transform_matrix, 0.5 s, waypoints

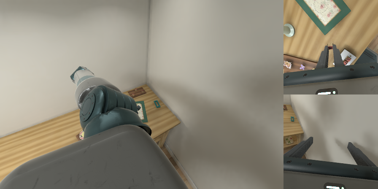R 529 -142 641, 60 57 -57, 79 -52 31, 128. L 163 456 100, 2 23 -97, 65 -74 -16, 16. Base. Head 66 46. Camera 86 75 848, 28 63 -72, 91 -41 0
right matrix: 0.119 0.794 0.596 0.529 0.640 -0.521 0.565 -0.142 0.759 0.314 -0.570 0.641; gripper: 0.128
left matrix: 0.760 0.650 0.015 0.163 0.630 -0.742 0.229 0.456 0.160 -0.164 -0.973 0.100; gripper: 0.016
base: 0.000 0.000 0.000
head: 1.149 0.801

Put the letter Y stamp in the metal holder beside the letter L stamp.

right matrix: 0.118 0.794 0.597 0.529 0.638 -0.521 0.567 -0.142 0.761 0.314 -0.568 0.641
left matrix: 0.956 0.138 -0.260 0.113 0.170 -0.980 0.102 0.376 -0.241 -0.142 -0.960 0.092; gripper: 0.000
head: 1.147 0.800
